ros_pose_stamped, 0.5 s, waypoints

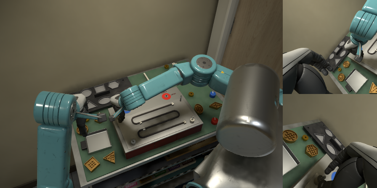R 572 108 934, 0 1 -100, 98 -19 0, 11, tips 16 27 124, 16 61 126, 6 45 63. L 483 285 1141, 1 0 -100, -85 53 -1, 59, tips 15 -10 124, 21 -84 126, 4 -84 125. Base. Camera 65 411 1683, 52 -44 -73, -67 -74 -3
right_pose: {position: {x: 0.5720, y: 0.1085, z: 0.9337}, orientation: {x: -0.770, y: -0.638, z: -0.003, w: 0.002}}
right_gripper: {position: 0.0108}
right_thumb: {thumb_x: 0.0157, thumb_y: 0.0271, thumb_z: 0.1243}
right_index: {index_x: 0.0160, index_y: 0.0607, index_z: 0.1260}
right_middle: {middle_x: 0.0063, middle_y: 0.0449, middle_z: 0.0625}
left_pose: {position: {x: 0.4832, y: 0.2846, z: 1.1411}, orientation: {x: -0.485, y: 0.874, z: -0.003, w: 0.002}}
left_gripper: {position: 0.0595}
left_thumb: {thumb_x: 0.0148, thumb_y: -0.0098, thumb_z: 0.1244}
left_index: {index_x: 0.0211, index_y: -0.0842, index_z: 0.1256}
left_middle: {middle_x: 0.0042, middle_y: -0.0844, middle_z: 0.1252}
base: {forward: 0.0000, left: 0.0000, turn_left: 0.000}

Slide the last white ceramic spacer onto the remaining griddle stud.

right_pose: {position: {x: 0.6152, y: -0.0507, z: 0.9373}, orientation: {x: -0.852, y: -0.523, z: -0.002, w: 0.003}}
right_gripper: {position: 0.0221}
right_thumb: {thumb_x: 0.0157, thumb_y: 0.0210, thumb_z: 0.1243}
right_index: {index_x: 0.0153, index_y: 0.0712, index_z: 0.1251}
right_middle: {middle_x: 0.0064, middle_y: 0.0436, middle_z: 0.0742}
left_pose: {position: {x: 0.4833, y: 0.2844, z: 1.1411}, orientation: {x: -0.485, y: 0.874, z: -0.003, w: 0.002}}
left_gripper: {position: 0.0597}
left_thumb: {thumb_x: 0.0148, thumb_y: -0.0097, thumb_z: 0.1244}
left_index: {index_x: 0.0211, index_y: -0.0846, index_z: 0.1258}
left_middle: {middle_x: 0.0042, middle_y: -0.0839, middle_z: 0.1254}
base: {forward: -0.0003, left: -0.0001, turn_left: 0.000}
